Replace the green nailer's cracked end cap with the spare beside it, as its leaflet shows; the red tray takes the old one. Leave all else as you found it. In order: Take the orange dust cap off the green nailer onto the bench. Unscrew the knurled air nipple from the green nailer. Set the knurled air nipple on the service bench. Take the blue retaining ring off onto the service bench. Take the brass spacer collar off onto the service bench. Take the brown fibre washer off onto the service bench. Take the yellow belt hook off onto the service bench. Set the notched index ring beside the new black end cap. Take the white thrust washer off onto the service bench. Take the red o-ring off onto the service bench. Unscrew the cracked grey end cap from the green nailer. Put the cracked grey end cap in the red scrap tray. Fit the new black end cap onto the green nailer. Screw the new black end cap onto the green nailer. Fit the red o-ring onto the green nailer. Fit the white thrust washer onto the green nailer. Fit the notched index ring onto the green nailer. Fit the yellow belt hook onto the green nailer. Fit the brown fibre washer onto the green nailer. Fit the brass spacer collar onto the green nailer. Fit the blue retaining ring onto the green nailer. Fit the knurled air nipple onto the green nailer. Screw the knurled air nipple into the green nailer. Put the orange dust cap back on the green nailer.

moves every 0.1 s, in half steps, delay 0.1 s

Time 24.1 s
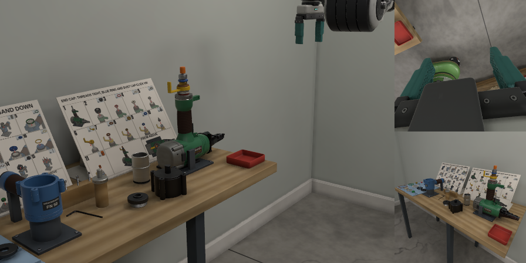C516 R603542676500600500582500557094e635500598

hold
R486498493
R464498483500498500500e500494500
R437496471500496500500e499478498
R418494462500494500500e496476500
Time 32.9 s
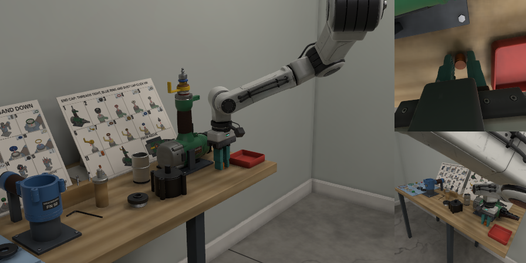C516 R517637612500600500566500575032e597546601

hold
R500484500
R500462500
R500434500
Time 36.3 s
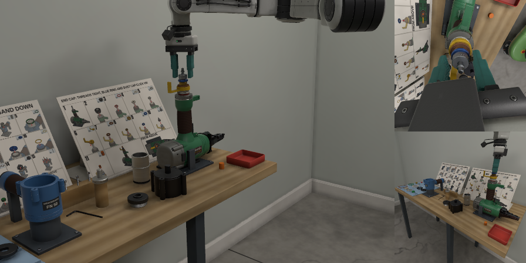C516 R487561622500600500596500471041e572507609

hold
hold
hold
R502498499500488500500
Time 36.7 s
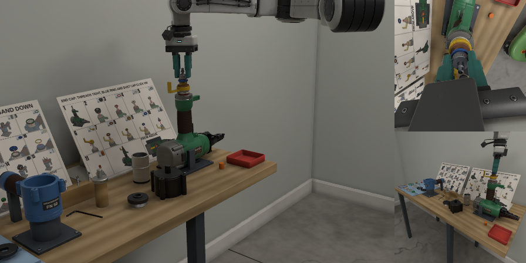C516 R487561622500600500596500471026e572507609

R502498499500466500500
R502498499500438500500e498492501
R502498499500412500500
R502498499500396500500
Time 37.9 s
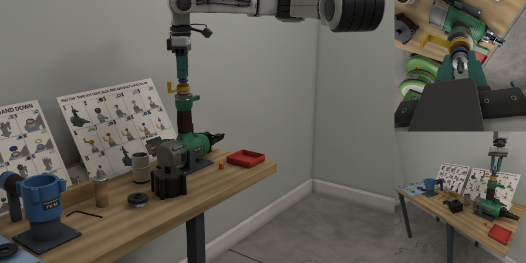C516 R487561622500600500494500600026e572507609

R502498499500390500500e498496501
R502498499500390500500
R502498499500390500500e501496502
R502498499500390500500
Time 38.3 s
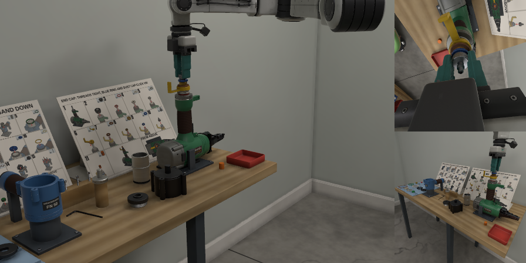C516 R487561622500600500424500565026e572506609

R502498499500390500500
R502498499500390500500e498498501
R502498499500390500500
R502498499500390500500
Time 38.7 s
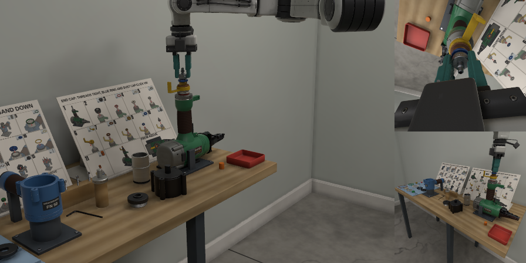C516 R487561622500600500401500490026e572506609

R502498499500390500500e498498501
R502498499500390500500
R502498499500390500500e498496501
R502498499500402500500
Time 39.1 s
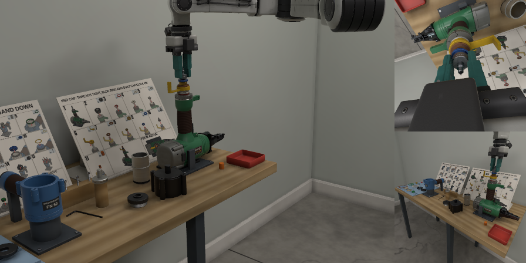C516 R487561622500600500447500415026e572506609

R502498499500424500500
R502498499500452500500
R502498499500478500500
hold
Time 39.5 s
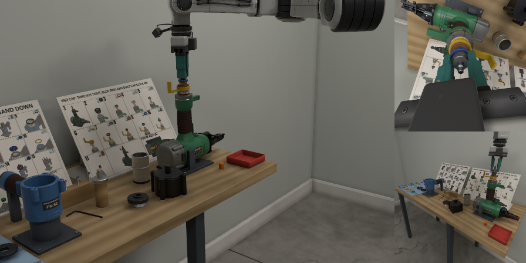C516 R487561622500600500482500402026e572507609

hold
R500498500500500500515
R500498500500500500510
hold
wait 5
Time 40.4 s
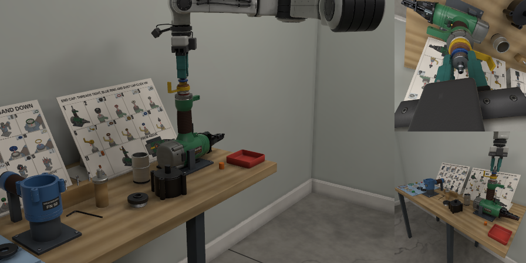C516 R487561622500600500483500401034e572507609

hold
R502500499
R502500499500504500500
R500500500500522500500e498492501
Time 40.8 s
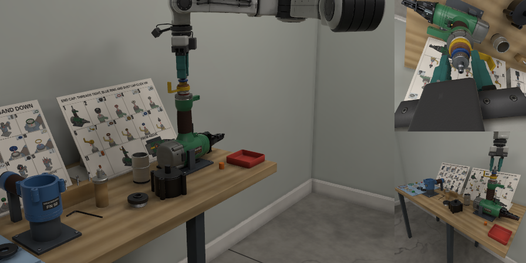C516 R487561622500600500482500402036e573507609

R500500500500546500500
R500498500500574500500
R499500498500596500500e500500500
R499500498500608500500
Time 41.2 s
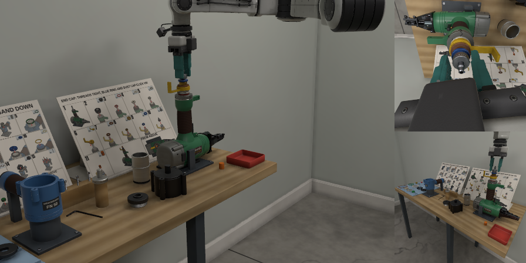C516 R487561622500600500436500423036e572506609

R502498499500610500500
R502500499500608500500e498500501
R500500500500608500500
R500498500500610500500e498494501
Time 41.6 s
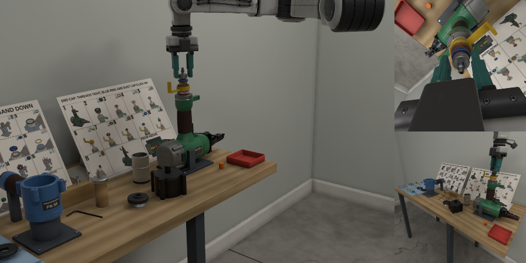C516 R487561622500600500400500492036e573507609

R500498500500610500500
R500500500500608500500
R500502500500608500500e498500501
R500500500499610498500
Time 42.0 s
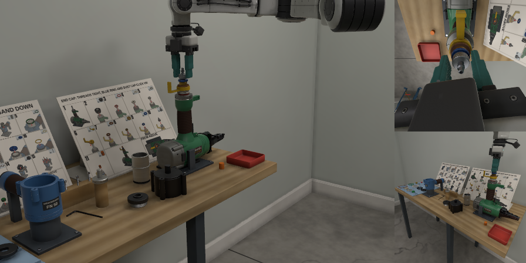C516 R487562622500600500426500567036e572507609

R502498499500610500500e498496501
R501498497500608500500
R502498499500608500500
R500500500498608501500e498498501
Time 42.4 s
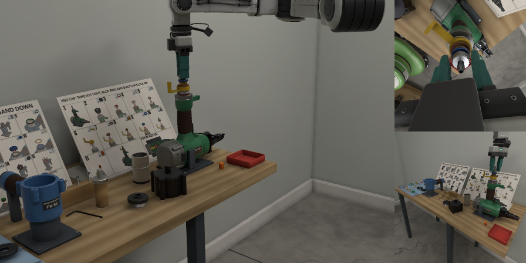C516 R487561622500600500497500600036e572507609

R500500500500610500500
R500498500500610500500
R499500498500608500500e500502500
R500500500500608500500
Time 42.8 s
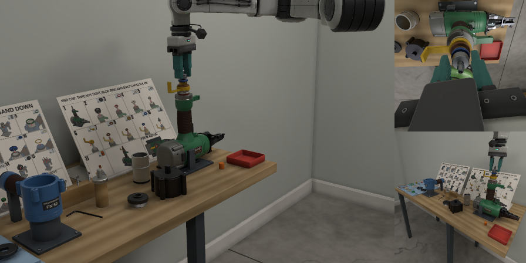C516 R487561622500600500570500571036e572507609

R500500500500608500500e500500500
R500500500500610500500
R500500500500610500500e498496501
R500500500500608500500
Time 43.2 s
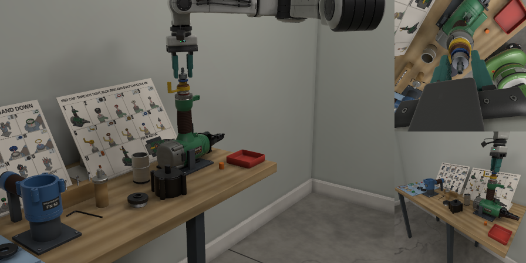C516 R487562622500600500600500498036e572507609

R502498499500608500500
R502498499500610500500e504500500
R500500500500606500500
R500498500500586500500
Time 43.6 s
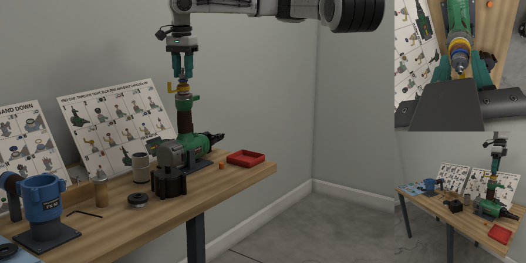C516 R487561622500600500569500427036e572507609

R500500500500562500500
R500500500500534500500
hold
hold
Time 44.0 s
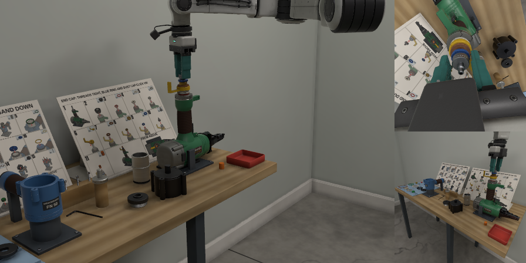C516 R487562622500600500545500411036e572508609

R500498500500500500464
Re500494500
hold
hold
hold
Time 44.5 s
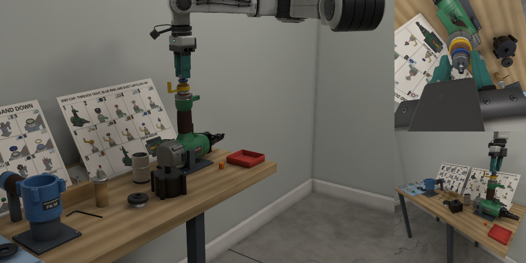C516 R487561622500600500544500410028e572507609

R500500500
R500500500500496500500
R500500500500478500500
R500500500500454500500
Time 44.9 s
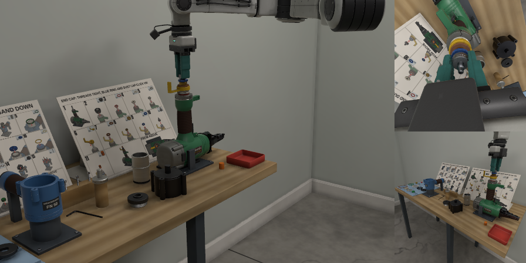C516 R487561622500600500547500412026e572507609

R500500500501424502500e503494501
R500500500501402502500
R500500500500394500500
R500500500500392500500e500498500
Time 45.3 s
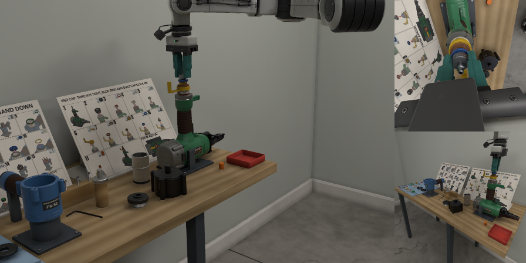C516 R487561622500600500593500462026e572507609

R500500500501390502500
R500500500500390500500
R500500500500390500500e500496500
R500500500501390502500
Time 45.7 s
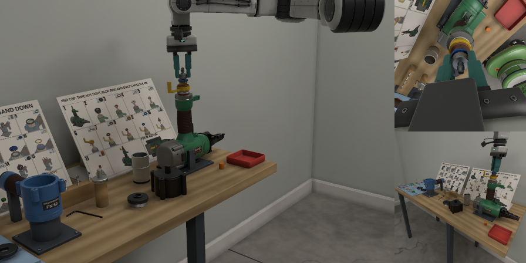C516 R487561622500600500591500541026e572507609

R502500499500392500500
R502500499500392500500e504500500
R502500499500390500500
R502500499500390500500e498496501
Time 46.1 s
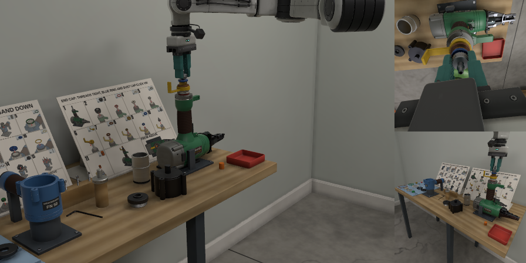C516 R487561622500600500543500590026e572507609

R502500499500392500500
R502500499500392500500
R502500499500390500500e501496502
R500500500500390500500
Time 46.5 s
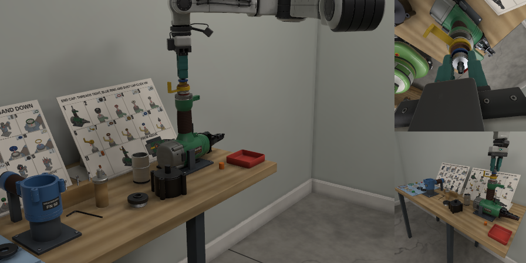C516 R487561622500600500464500593026e572506609

R500500500500392500500
R500500500500392500500e500500500
R500500500500390500500
R501500502500390500500
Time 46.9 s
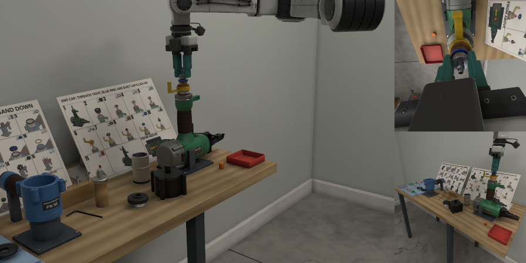C516 R487561622500600500408500539026e572506609

R501500502500390500500e498498501
R501500502500392500500
R500500500500392500500e500498500
R500500500500390500500
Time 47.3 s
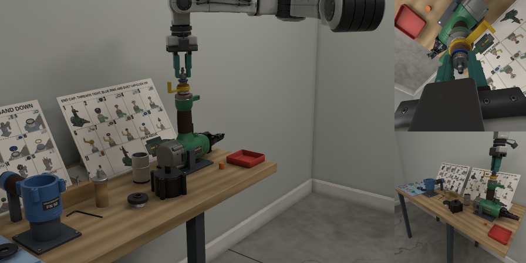C516 R487561622500600500408500460026e572506609

R500500500500390500500e500498500
R500500500500394500500
R500500500500414500500
R500500500500438500500e501498502
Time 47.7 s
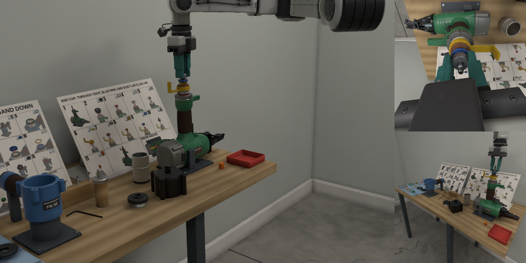C516 R487561622500600500463500407026e572507609

R500500500500466500500
R500500500500488500500
hold
hold
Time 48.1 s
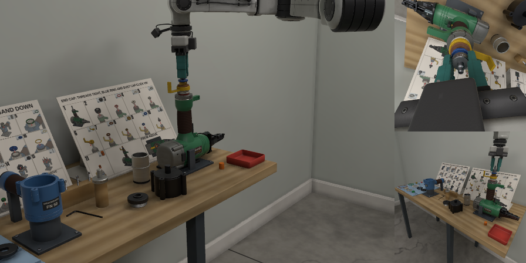C516 R487561622500600500484500401026e572506609

R500500500500500500514
R500500500500500500510
hold
hold
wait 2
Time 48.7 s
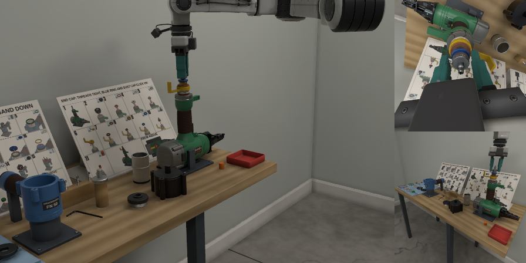C516 R487561622500600500484500401036e572506609

R500498500500512500500
R500498500500534500500
R500500500500560500500
R500500500500586500500e503498501
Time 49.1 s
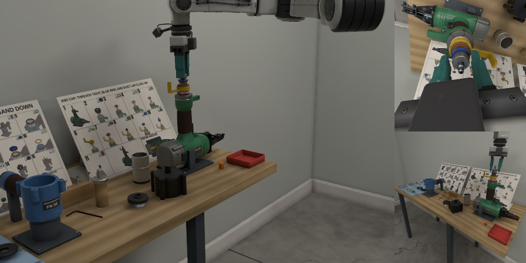C516 R487561622500600500460500408036e572507609

R500500500500604500500
R502498499500610500500e503496501
R501500497500608500500
R500498500502608499500
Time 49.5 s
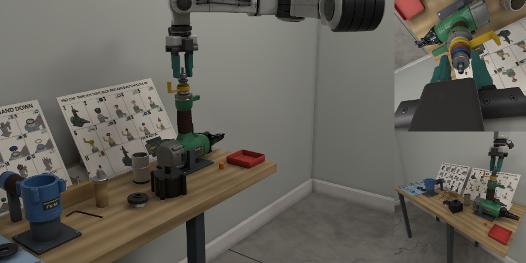C516 R487561622500600500407500463036e572506609

R500500500500610500500e498498501
R500498500500610500500
R500498500500608500500
R499500498500608500500e498500501
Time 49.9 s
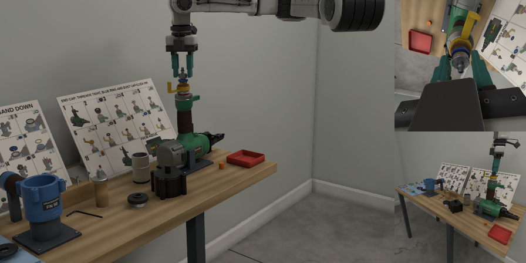C516 R487561622500600500409500541036e572507609

R500500500500610500500
R502498499500610500500e498496501
R500500500500610500500
R500500500500608500500e500498500
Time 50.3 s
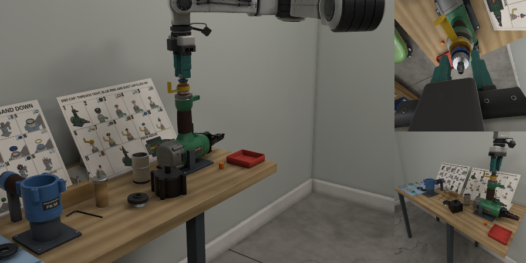C516 R487561622500600501467499595036e572506609

R500500500498608501500
R502498499500610500500
R502500499499610498500e500498500
R500498500500608500500
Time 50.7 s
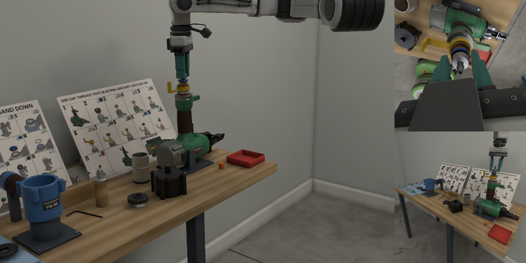C516 R487561622500600500546500589036e572507609

R500498500500608500500
R500500500500610500500e500500500
R500500500500610500500
R500498500500608500500e500496500
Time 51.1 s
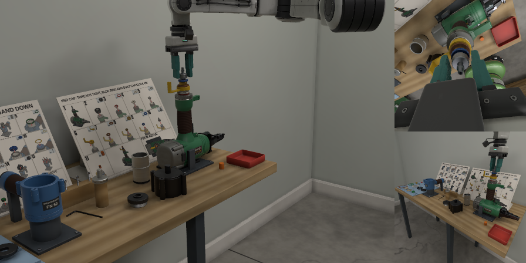C516 R487561622500600500596500528036e572507609

R500500500500608500500
R500500500500610500500e498496501
R501500497500610500500
R502498499500608500500
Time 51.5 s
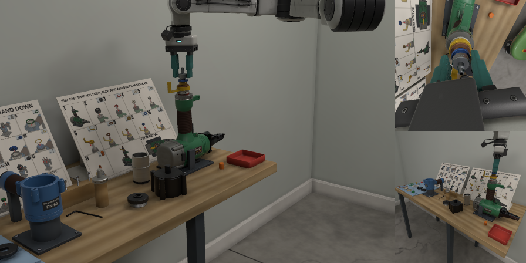C516 R487561622500600500587500450036e572506609

R500498500500596500500e500502500
R500500500500576500500
R499498498500548500500
R500500500500522500500
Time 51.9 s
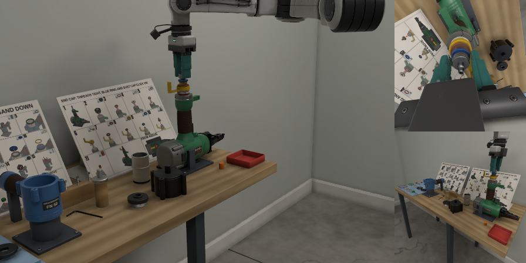C516 R487561622500600500547500412036e572507609

hold
hold
R502498499500498500464
hold
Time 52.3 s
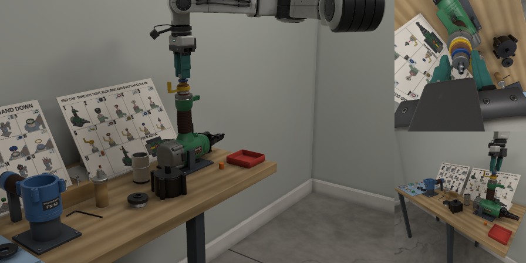C516 R487561622500600500545500410036e572507609

R500498500
hold
hold
hold
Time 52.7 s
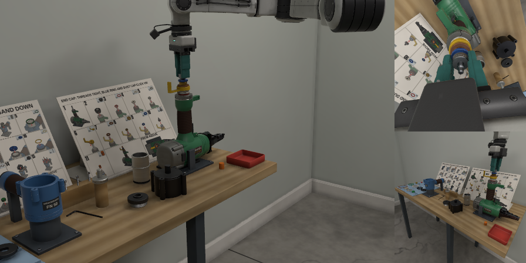C516 R487561622500600500545500411026e572507609

hold
hold
R500500500501488502500
R500500500501468502500e503494501
R500500500500440500500
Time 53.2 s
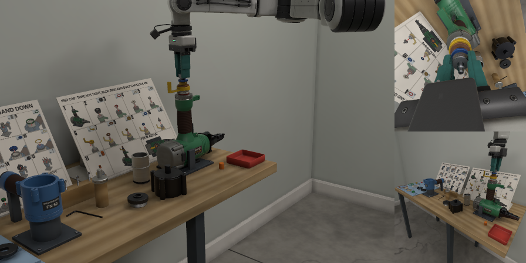C516 R487561622500600500554500416026e572507609

R500500500500412500500
R500500500500396500500e500498500
R500500500500392500500
R500500500501392502500
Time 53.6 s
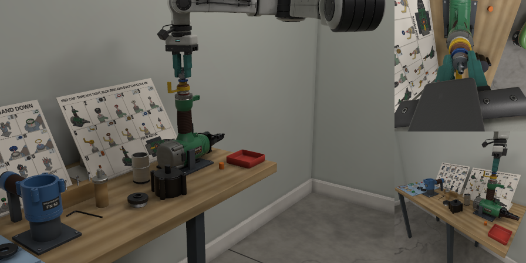C516 R487561622500600500596500472026e572506609

R500500500501390502500e503498501
R500500500500390500500
R500500500500390500500
R500500500500392500500e503498501
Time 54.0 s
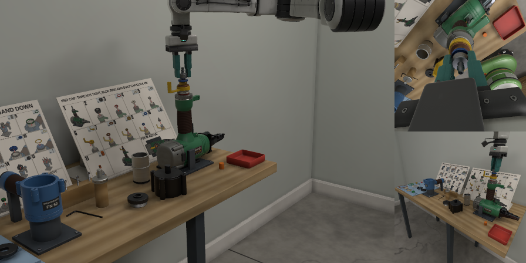C516 R487561622500600500587500550026e572507609

R500500500500392500500
R502500499500390500500
R502500499500390500500e503500501
R502500499500390500500
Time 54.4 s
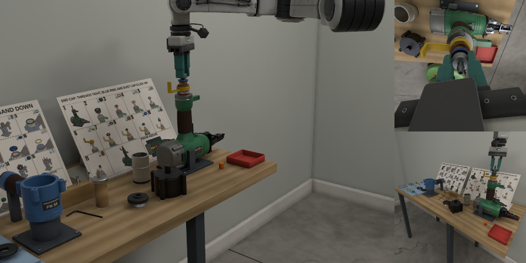C516 R487561622500600500514500599026e572506609

R502500499500392500500e503496501
R500500500500392500500
R500500500500390500500
R500500500500390500500e501498502
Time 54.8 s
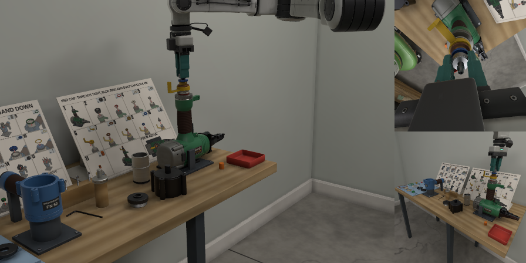C516 R487561622500600500438500578026e572507609

R502500499500390500500
R501500502500392500500
R500498500500392500500e501498502
R500500500500390500500
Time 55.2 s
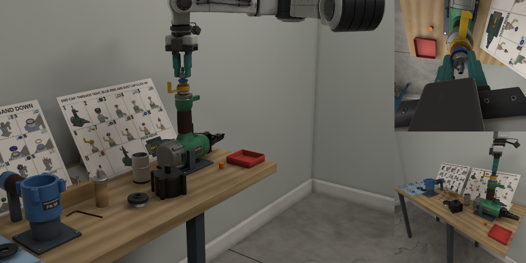C516 R487561622500600500402500520026e572506609

R500500500500390500500
R500500500500392500500e498498501
R500500500500392500500
R500500500500390500500e498496501
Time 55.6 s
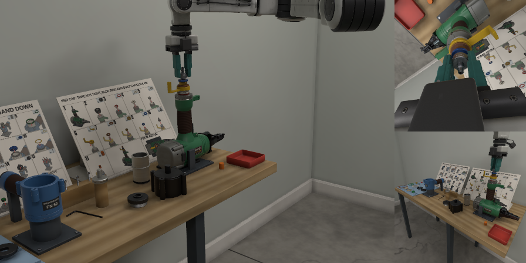C516 R487561622500600500418500443026e572506609

R500500500500390500500
R500500500500402500500
R500500500500424500500e498498501
R500500500500452500500
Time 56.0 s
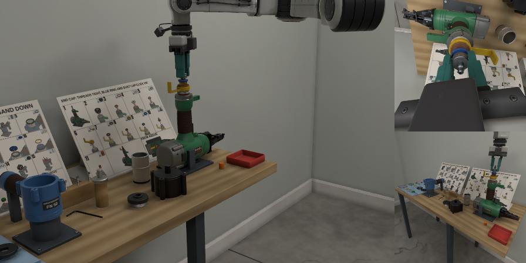C516 R487561622500600500474500403026e572506609

R500500500500478500500
hold
hold
R500500500500502500514
R500500500500500500510
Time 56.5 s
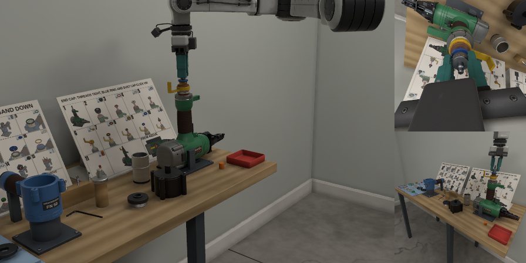C516 R487561622500600500484500401026e572506609

R500500500500500500500
hold
hold
hold
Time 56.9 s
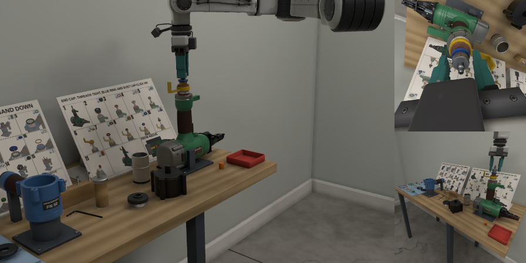C516 R487561622500600500484500401036e572506609

R500498500500504500500
R500498500500522500500
R500498500500546500500
R500500500500576500500e498498501
